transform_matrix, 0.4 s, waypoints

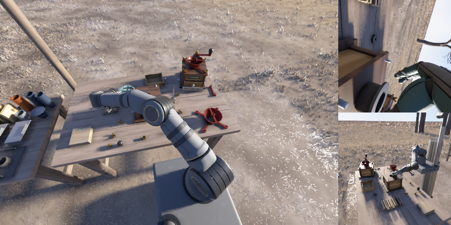R 566 247 978, 11 -79 -60, 99 13 0, 81, tips 13 -11 103, 18 89 104, 3 89 106. Base. Head -11 54. Camera 11 145 1526, 57 -12 -81, -20 -98 0
matrix: -0.080 0.991 0.106 0.566 0.593 0.133 -0.795 0.247 -0.802 0.000 -0.598 0.978; gripper: 0.081; thumb: 0.013 -0.011 0.103; index: 0.018 0.089 0.104; middle: 0.003 0.089 0.106
base: 0.000 0.000 0.000
head: -0.200 0.948

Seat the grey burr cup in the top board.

matrix: 0.197 0.970 -0.145 0.579 0.782 -0.244 -0.573 0.213 -0.591 0.000 -0.807 0.995; middle: 0.004 0.089 0.105
head: -0.200 0.945
